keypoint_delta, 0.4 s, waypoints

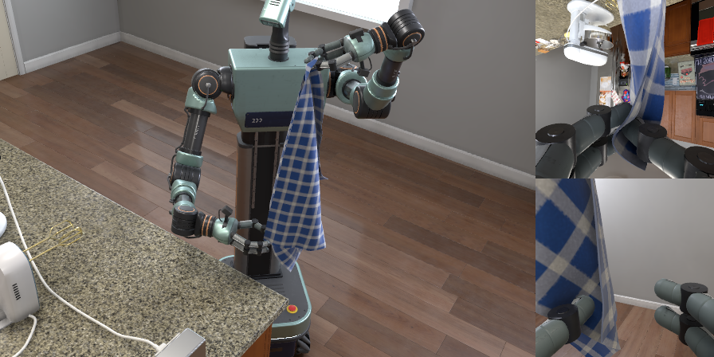R 50 996 1163, 98 7 -19, -19 -1 -98, 46, tips 0 -32 146, 12 31 147, -12 31 147. L 135 504 1224, -92 34 -20, 22 0 -98, 0, tips 0 7 145, 12 -1 147, -12 -3 147. Camera 2061, 3 56 83, 100 -6 0

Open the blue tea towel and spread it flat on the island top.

R500500500500500505499500496t500500500i500500500m500500500 Lt500488494i500510495m500511495
